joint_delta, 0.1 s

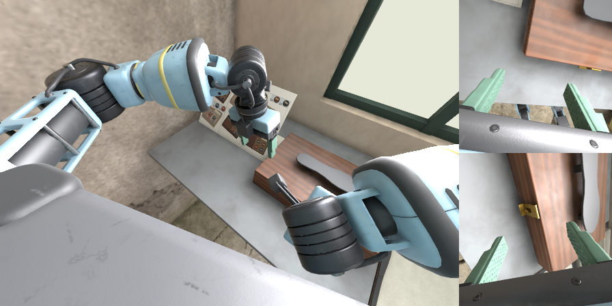R joints 126 16 -112 138 -114 95 55, 361 -97 169, 52 -20 -83, 77 -30 56, 80. L joints 108 29 -82 103 -91 85 52, 482 62 214, 7 -20 -98, -38 -91 16, 80. Torso joints 452. Base. Head 20 50. Camera 158 26 563, 60 22 -77, 34 -94 0

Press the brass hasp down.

done
